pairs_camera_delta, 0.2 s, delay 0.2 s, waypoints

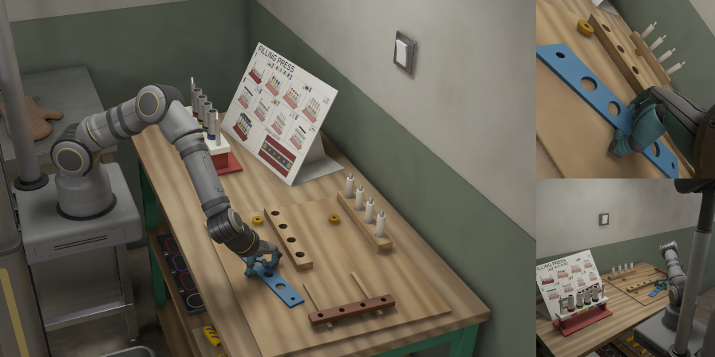R -11 223 1653, 0 84 54, 84 -29 46, 22, tips 13 14 90, 14 62 91, 5 37 60. Base. Camera 1085, 0 -84 -54

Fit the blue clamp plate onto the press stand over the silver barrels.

position x=-1 y=-24 z=-12 rotation rx=+0.1 ry=-0.1 rz=+0.3 grip=-15 thumb thumb_x=+1 thumb_y=+14 thumb_z=-3 index index_x=+2 index_y=-14 index_z=-4 middle middle_x=+0 middle_y=+0 middle_z=-5 | base forward=+0 left=+0 turn_left=+0.0
